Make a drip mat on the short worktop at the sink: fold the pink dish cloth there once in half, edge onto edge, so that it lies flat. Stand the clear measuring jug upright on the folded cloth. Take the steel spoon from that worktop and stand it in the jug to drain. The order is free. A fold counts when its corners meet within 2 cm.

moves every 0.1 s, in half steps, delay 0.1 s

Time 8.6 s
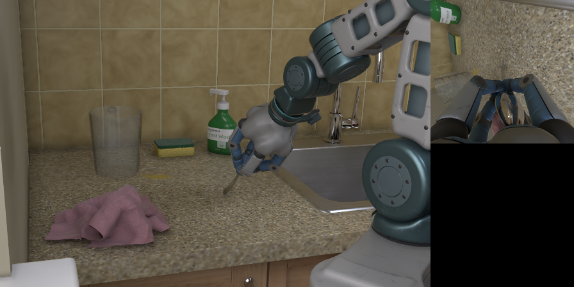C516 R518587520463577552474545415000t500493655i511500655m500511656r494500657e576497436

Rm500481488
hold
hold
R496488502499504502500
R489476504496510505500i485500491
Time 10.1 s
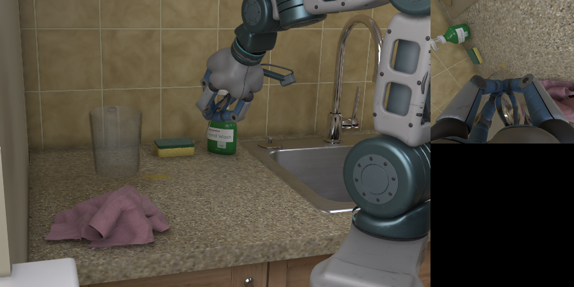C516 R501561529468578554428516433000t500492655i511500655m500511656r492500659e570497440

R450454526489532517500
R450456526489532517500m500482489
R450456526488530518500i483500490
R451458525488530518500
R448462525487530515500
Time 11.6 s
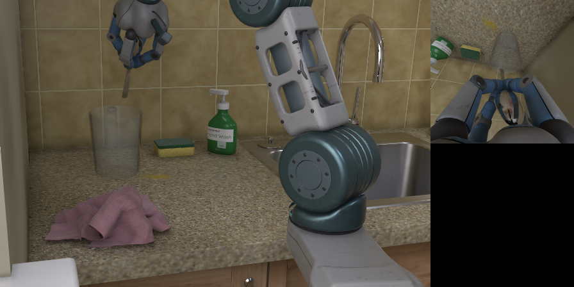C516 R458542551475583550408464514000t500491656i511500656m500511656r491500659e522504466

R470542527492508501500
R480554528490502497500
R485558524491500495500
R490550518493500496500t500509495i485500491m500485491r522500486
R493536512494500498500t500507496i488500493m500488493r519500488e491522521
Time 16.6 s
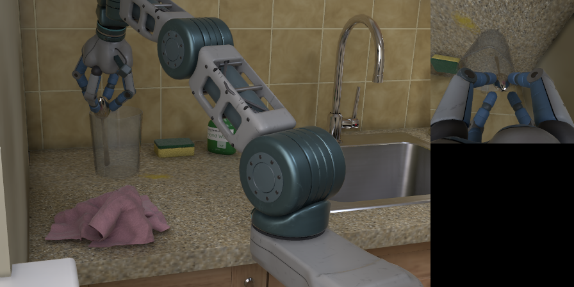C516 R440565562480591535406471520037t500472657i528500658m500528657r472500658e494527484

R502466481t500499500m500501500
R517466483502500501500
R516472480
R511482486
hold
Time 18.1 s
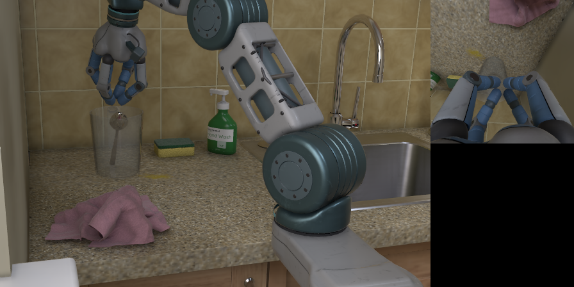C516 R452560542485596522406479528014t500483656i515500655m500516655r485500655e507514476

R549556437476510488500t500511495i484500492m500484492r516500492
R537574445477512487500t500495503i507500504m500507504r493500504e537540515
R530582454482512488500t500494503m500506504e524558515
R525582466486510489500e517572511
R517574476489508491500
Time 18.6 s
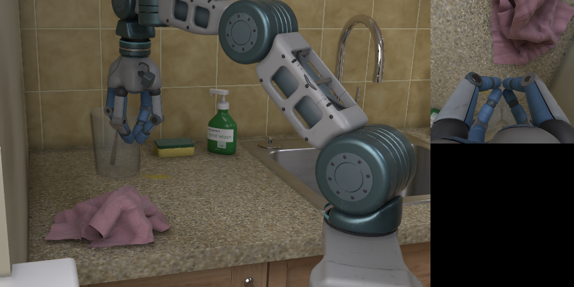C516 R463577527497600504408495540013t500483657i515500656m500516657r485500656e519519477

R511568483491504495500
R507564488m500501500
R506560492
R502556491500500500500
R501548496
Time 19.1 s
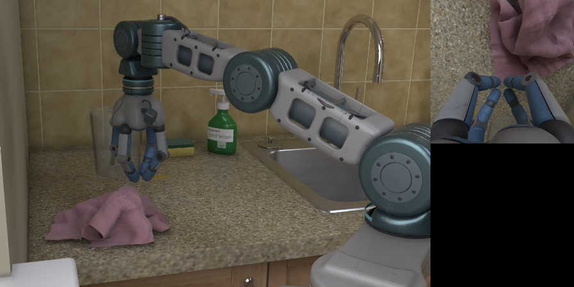C516 R466595523500600500409500542016t500482657i517500657m500517657r483500657e521538478

R500536497
R500518500
hold
hold
hold
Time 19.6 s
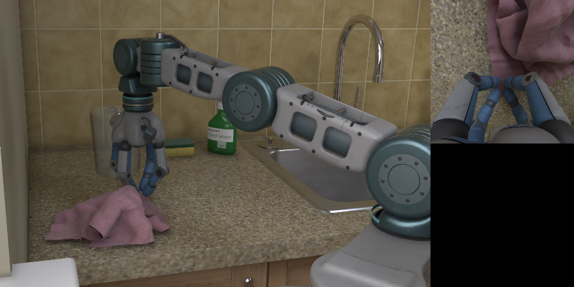C516 R466601522500600500409500542016t500482657i517500657m500517657r483500657e521545477

R500502500
R500506503
R500510503
R499510504
R500510503
R500510500
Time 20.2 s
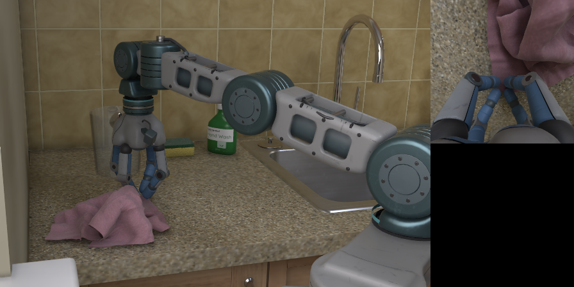C516 R466603523500600500409500542016t500482657i517500657m500517657r483500657e521547478

R500510500
R500508500
R500508500
R500510500
R500500500
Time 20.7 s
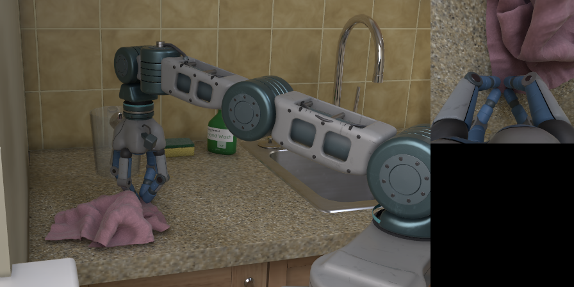C516 R466605523500600500409500542016t500482657i517500657m500517657r483500657e521549478

hold
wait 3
Rr498500500
Rr498500501
R498500499
Re492500494
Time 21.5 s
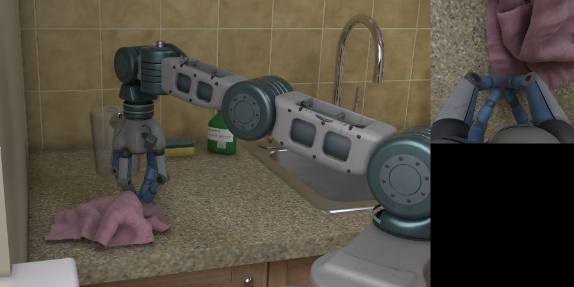C516 R466605523500600500409500542016t500482657i517500657m500517657r483500657e521549478

hold
R502500501e487498494
R514500509
R524502517
R537500528
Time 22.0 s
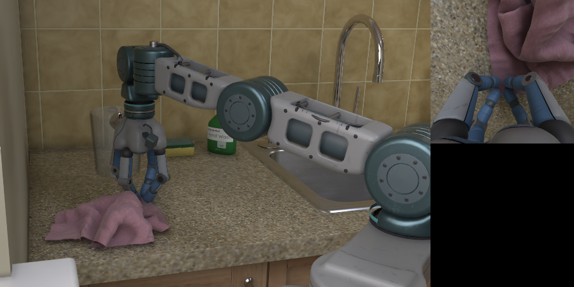C516 R467605524500600500409500542016t500482657i517500657m500517657r482500658e519549477

R545500534r499500500
R546502535
R547502534
R547500534
R546500535
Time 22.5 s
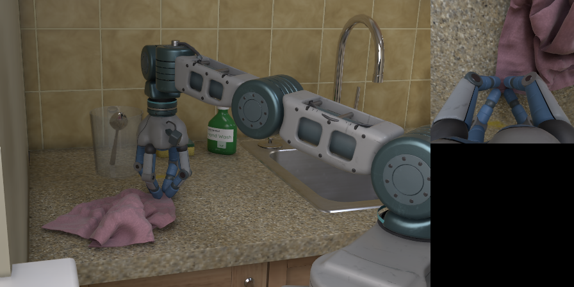C516 R478605532500600500409500542016t500482657i517500657m500517657r483500657e526549481

R542500537r499500501
R538502542e511498522
R534502546
R528502548
R522500552r498500501
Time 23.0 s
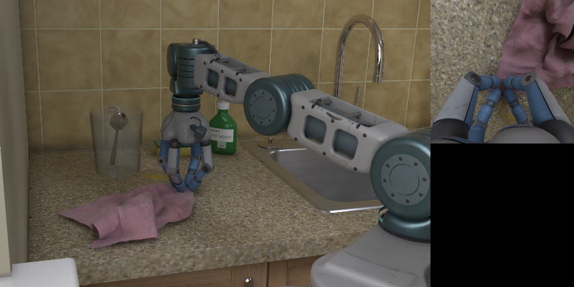C516 R489605542500600500409500542016t500482657i517500657m500517657r484500657e530549486

R515500554
R513502557r497500501
R512502554
R509502546
R506500536
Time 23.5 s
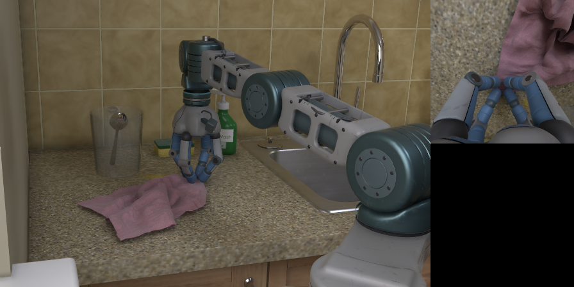C516 R494605556500600499409500542016t500482657i517500657m500517657r483500657e529549496

R503500521
hold
hold
Rr497500501
R500502503502500501500
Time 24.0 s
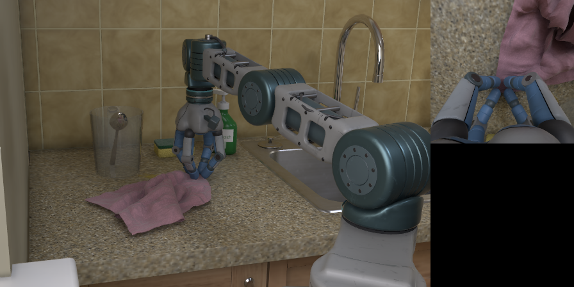C516 R495605561500600500409500542016t500482657i517500657m500517657r482500657e528549499

R501500514506500502500
R502500530509500505500
R503500544512500505500
R503500549515500507500r501500500
R504500552516500508500
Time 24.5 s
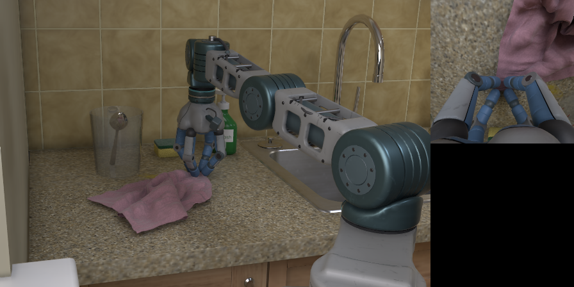C516 R495605567498600505409496542016t500483657i517500657m500517657r481500658e528551501

R505500551515500507500r502500499
R502500545513500506500e511524515
R501500534512500505500t500500501e518510510
R503500521507500504500e515504504
Re507506501
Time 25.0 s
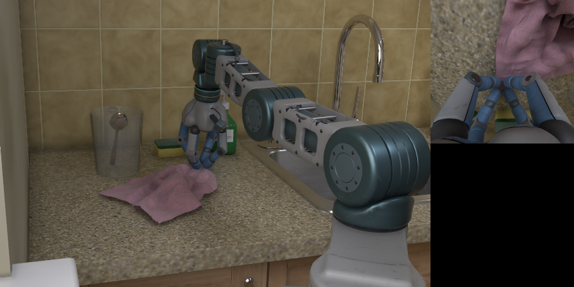C516 R496604579492598518410485541016t500483657i517500657m500517657r482500657e531558505

hold
Rt500499500
hold
Re505476497
Re509456495
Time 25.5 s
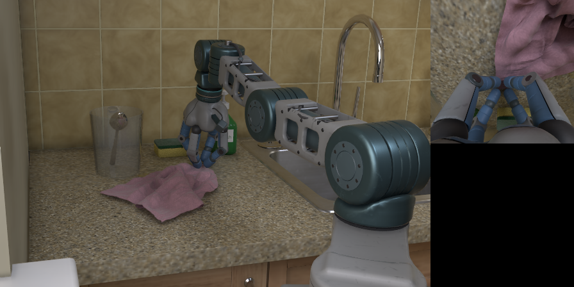C516 R496604581491598519410484541015t500483657i517500657m500517657r482500657e531558505

Rt500498501e509448492
Re504448495
Re501450496
Re498450496
Re494452498
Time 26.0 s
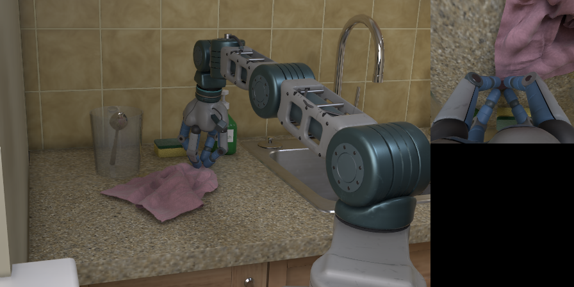C516 R496604581491598519410484541016t500483657i517500657m500517657r482500657e533545503

Re491452495
Re488456495
Rt500496501i502500500m500502500r499500500e485462496
R500492497500502500500t500487501i509500500m500509500r491500500
R502476494500506503500t500486500
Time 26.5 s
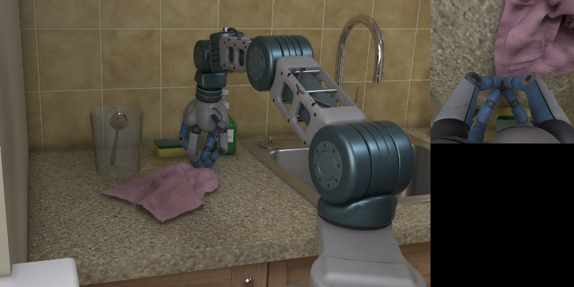C516 R496604580491598519410484541016t500483657i518500657m500518657r482500657e530534502

R503456487502510504500t500489500
R503444477502510504500t500499499
R496440461497508503500t500503500
R490442443496506502500t500504500
R483448426494506501500
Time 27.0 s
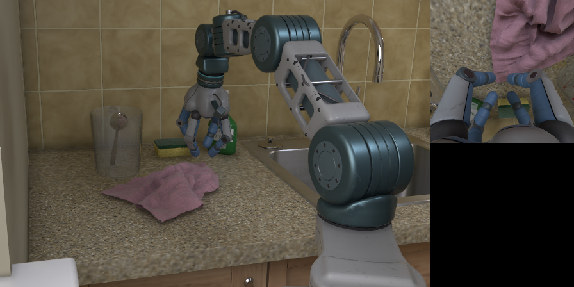C516 R496593575490597520414482547036t500471657i526500657m500526657r474500657e532524497

R477452411492504501500
R476460406490504500500
R480474401487502497500
R481488397487502494500
R483498395487502494500
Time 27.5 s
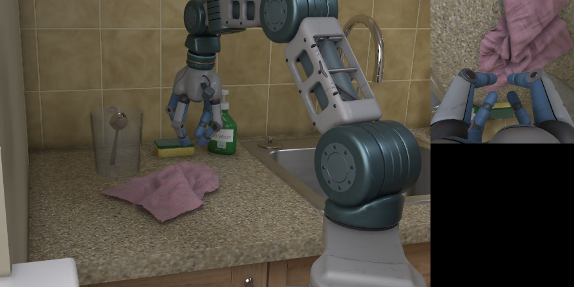C516 R491582552491599514416485551034t500473658i526500657m500526657r473500657e535510483

R485504395488502493500
R485506395488502493500
R484506399488502493500
R485506408489500491500
R488506426492500494500
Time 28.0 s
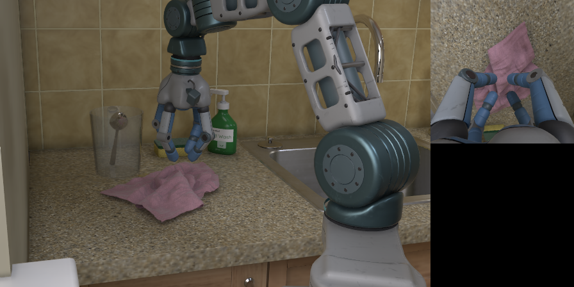C516 R487583525497600504416495554034t500473658i526500657m500526657r473500657e536503470

R492504447495502496500
R497502472496504499500
R499500489
hold
hold
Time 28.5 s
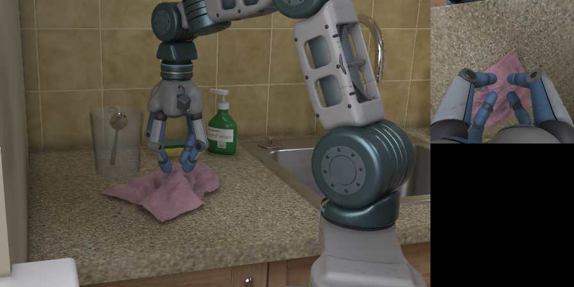C516 R485584512500600500417500556034t500473658i526500657m500526657r473500657e536500465

R505504512500502500500t500507500i493500500m500493500r506500500e502508510
R512508526t500512500i488500500m500488500r511500500e503510515
R523512542500506500500t500512500i488500500m500488500r511500500e502512523
R528516554500508500500t500502499i497500499m500497499r503500499
R533522563500508500500t500507497i490500496m500490496r510500496
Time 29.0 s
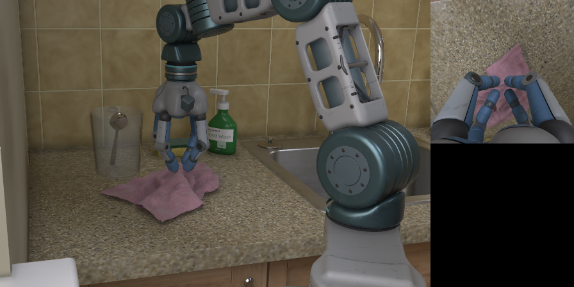C516 R487585517500600500418500558015t500483658i517500658m500517658r482500657e537502468

R536528566501508498500t500503499i497500499m500497499r503500499
R530534555501510498500t500508497i490500496m500490496r510500496
R520536539500508500500t500510495i485500492m500485492r514500493
R511532524502506501500t500498501i502500502m500502502r499500502
R507526514t500499501i499500500m500499500r499500501
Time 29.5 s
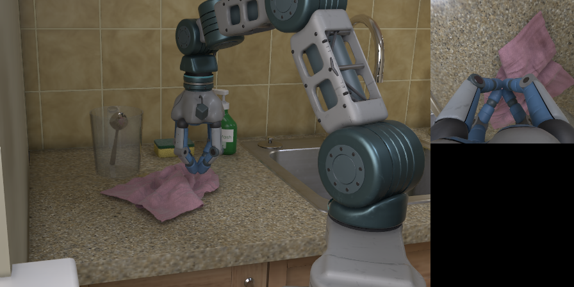C516 R495593532500600499423501564002t500489655i511500655m500511655r489500655e536507477

R503516505501502498500i499500500m500499500
R502504501500502500500t500500501i499500500m500499500
R498500499t500499501i501500501m500502501r499500501
hold
R500502500
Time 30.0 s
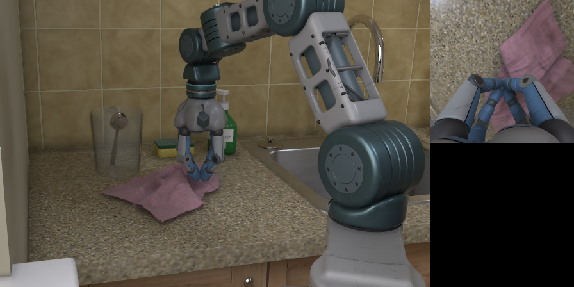C516 R496597534500600500424500566007t500487657i513500657m500512657r487500656e536508478

R501514498
R504526498
R504530498
R504528498
R501524498
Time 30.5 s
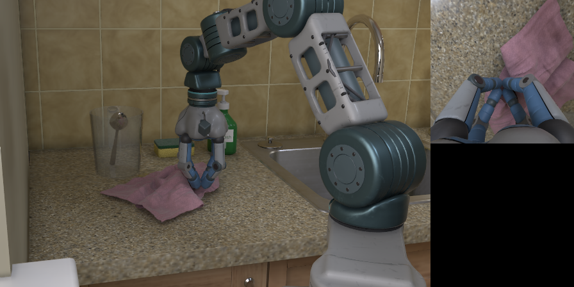C516 R497601534500600500425500566008t500487658i513500658m500514657r486500657e535509479

R500518500
R500510500
R500504500
hold
Ri501500500
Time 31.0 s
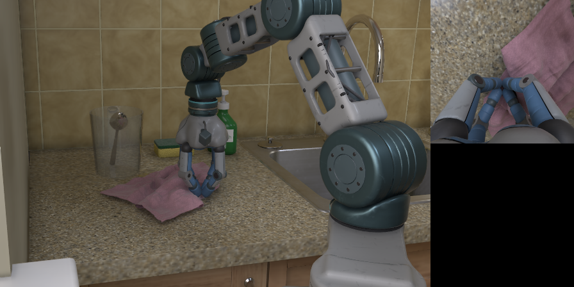C516 R497605534500600500424500566008t500487658i513500657m500514657r486500657e535510480

R503502500
R515502497500492500500
R531502497500486500500
R545502496500480500500
R553502495500476500500r500500501
R558502493500474500500
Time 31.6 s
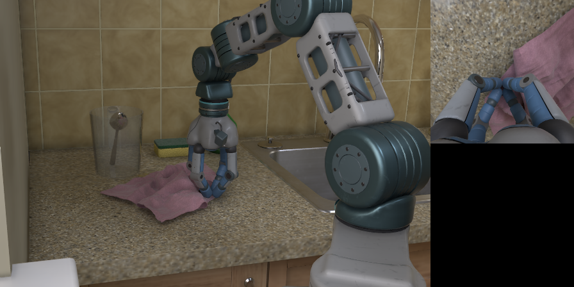C516 R504605533500600500418500557008t500487658i513500657m500514657r487500657e539508479

R559502494500474500500e540496492
R559502494498474499500e540496489
R559502494498474499500r498500501e537496489
R556502494500474500500
R556502494500474500500
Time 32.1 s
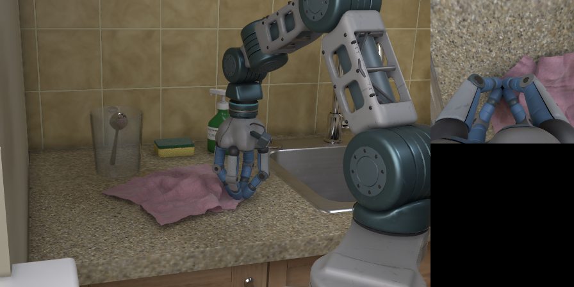C516 R518605531500600500407500536008t500487658i513500657m500514657r488500657e549506476

R559502494498474499500
R556502494500476497500r497500501
R549502494501478498500m500499500
R538502495500482500500i501500501
R523502498
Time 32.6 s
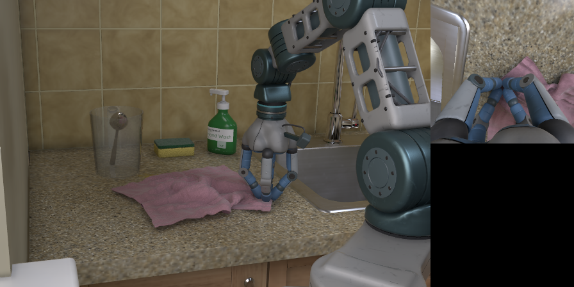C516 R532605530500600501401500515008t500486658i513500657m500513657r487500657e557504472

hold
hold
hold
R501494498500506500500r498500501
R501484496500512500500m500501500
R499470489500520500500r499500500
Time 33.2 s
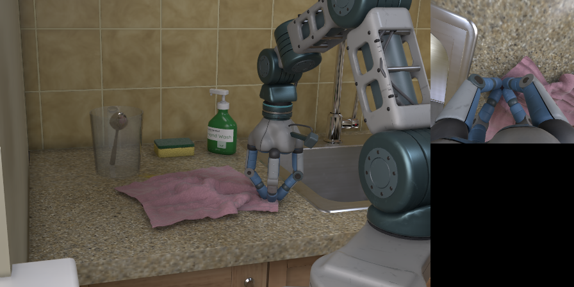C516 R534605530500600500401500514008t500486658i514500658m500513657r486500658e559504471

R495466481498526499500i500500499r501500500
R494474467500532500500r501500499
R493486455500534500500
R492496452500532500500
R493508458498530499500
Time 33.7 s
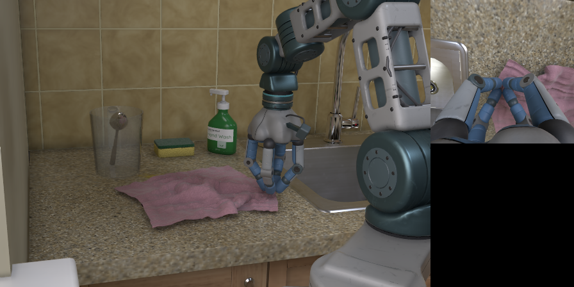C516 R533598523500600501407500537008t500486658i514500657m500514658r486500658e560500464

R494522469498528499500
R497530479500524500500
R498530490499514502500
R500522497
R500512500500500500500
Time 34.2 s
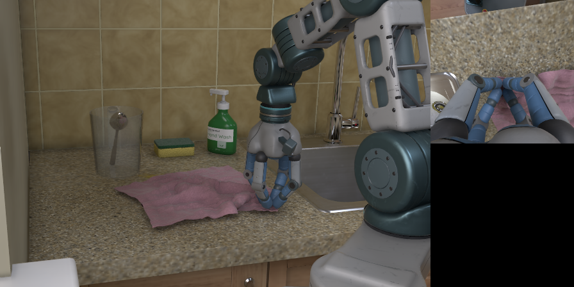C516 R532603515500600500418500557008t500486658i514500657m500514658r486500657e560499462

hold
hold
R500502500
R503502500500498500500
R511502499500488500500
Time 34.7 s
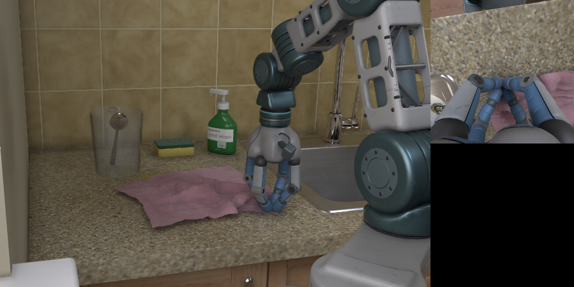C516 R532605515500600500418500557008t500487657i514500657m500514657r486500657e559499462

R523502498500478500500
R533502498500470500500m500499500
R537502496500466500500i500500501r500500501
R538502495500464500500
R538502495500462500500
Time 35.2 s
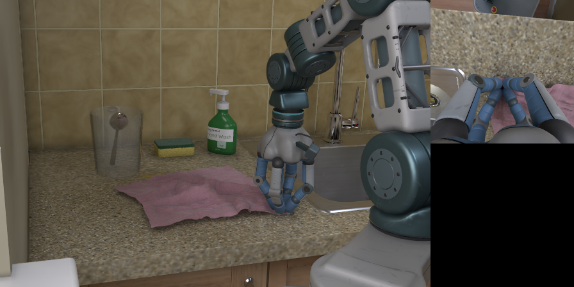C516 R538605515500600501407500537007t500487657i514500657m500513657r487500657e563499461

R500500500500500500500t500498500
hold
Rt500499500
Rt500501500
hold
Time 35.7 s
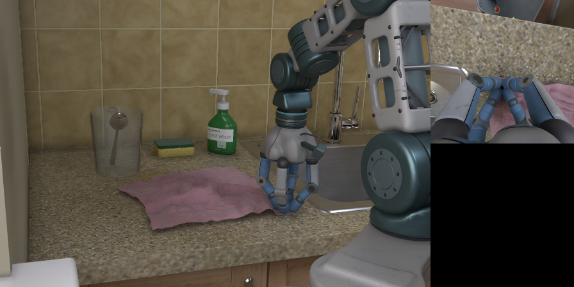C516 R539605515500600501406500534009t500485657i513500658m500513657r487500658e564499460

hold
Rr499500500
hold
R507500501498496496500
R519500502495488488500
R527500504492480481500
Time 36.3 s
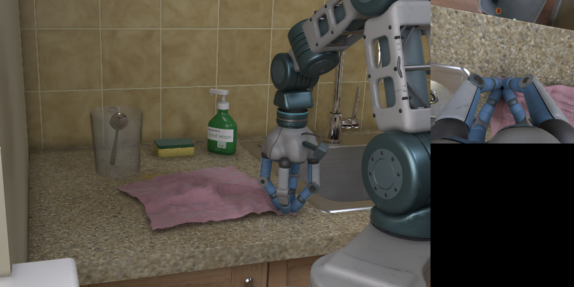C516 R541605515502600500405502532008t500487657i513500658m500513657r486500658e564499460

R529500506492478478500
R527500504492478478500m500501500
R529500503494480479500
R520500501496486486500
R507500501498494493500
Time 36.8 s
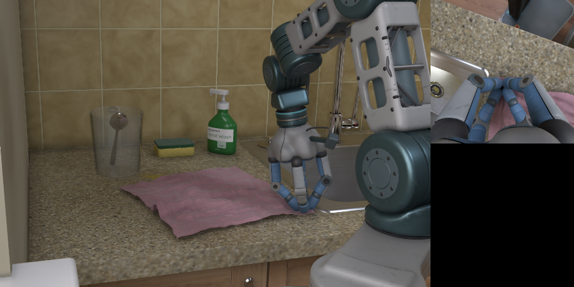C516 R549604516520598495403521513007t500487657i514500658m500513657r486500658e559500464

hold
hold
R500500500500498500500m500501501
R500498500497488500500
R500494500494478501500t500494500i506500500m500508501r494500500
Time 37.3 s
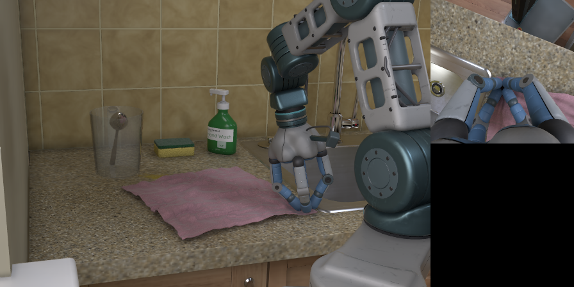C516 R549604516522597495403522510008t500487657i514500658m500513657r486500658e558501465

R501490498493470499500t500485500i515500500m500518500r485500500
R503488500490464500500m500514500
R506490499490464500500
R507492498490464500500
R508492496490464500500
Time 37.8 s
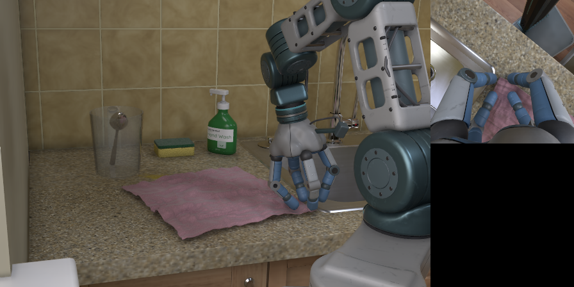C516 R550602516523597494405522479037t500472657i528500658m500528658r472500658e558500464

R511492496490464500500
R510494498492468501500
R508496496492472501500
hold
hold
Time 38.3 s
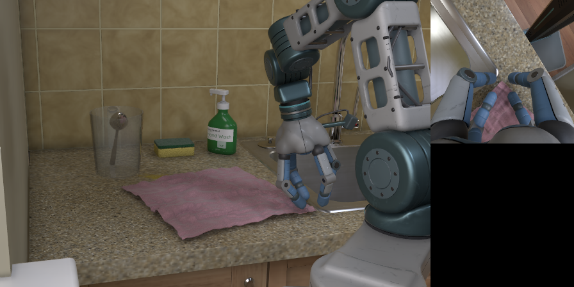C516 R552600515525597493415518451038t500472657i528500658m500529658r471500658e559500463

R500498500500500500500
hold
hold
R504508501
R507516501
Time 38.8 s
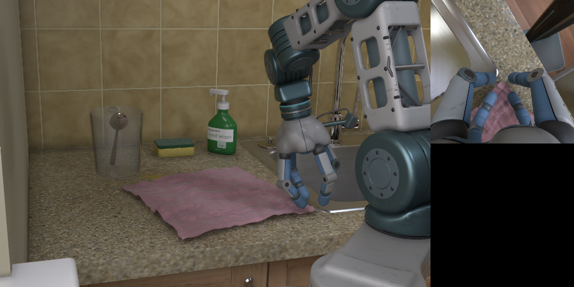C516 R552600515525597493415518451038t500472657i528500658m500529658r471500658e559500463

R507520501
R503516500
R500510500
hold
hold
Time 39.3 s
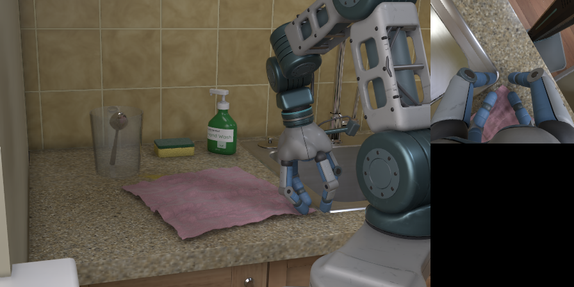C516 R553604515525597493415518451037t500472657i528500658m500528657r472500657e559501465

R500502500t500505500i494500500m500495500r505500500
R497502500
R496502502t500505500i494500500m500495500
R494502501t500505500i494500499m500495500r505500500
R494502501t500505500i494500499m500495500r504500500
R494502501t500505500i494500500m500495500r504500500
